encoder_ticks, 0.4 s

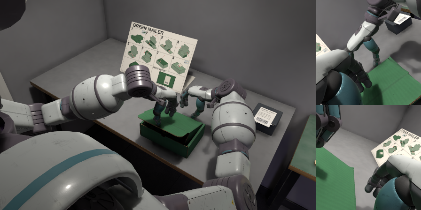R joints 55 16 -40 64 80 -67 -50, 775 23 103, -6 26 -96, 32 92 23, 48, tips 22 25 153, 30 94 155, 6 94 154. L joints 40 27 -43 120 18 -95 46, 599 42 185, -1 -1 -100, -100 8 1, 50, tips 21 -23 154, 30 -93 155, 6 -94 155. Torso joints 562. Base. Camera -34 -365 900, 62 43 -66, 58 -81 2
2669,2228,1598,2778,2962,1288,1478,48,22,25,153,30,94,155,6,94,154,2504,2350,1558,3410,2249,969,2574,50,21,-23,154,30,-93,155,6,-94,155,562,0,0,2048

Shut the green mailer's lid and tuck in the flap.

2665,2225,1601,2772,2965,1295,1467,52,21,22,154,30,94,155,6,94,154,2432,2382,1518,3439,2132,1084,2604,50,21,-22,154,30,-93,155,6,-93,154,561,0,0,2048
